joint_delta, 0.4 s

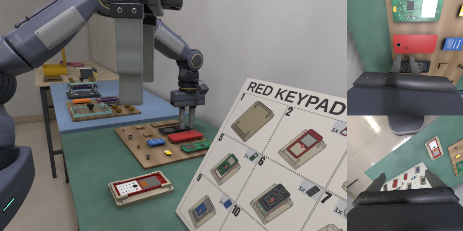R joints -43 28 -15 80 -11 83 31, 443 -43 287, 0 0 -100, 0 100 0, 110. L joints 11 48 -31 66 7 59 79, 534 475 45, 0 0 -100, -92 -39 0, 22. Torso joints 463. Base. Camera 481 -317 336, 1 95 -31, 100 0 3

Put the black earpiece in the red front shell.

L500502500500500498501500 B500500500
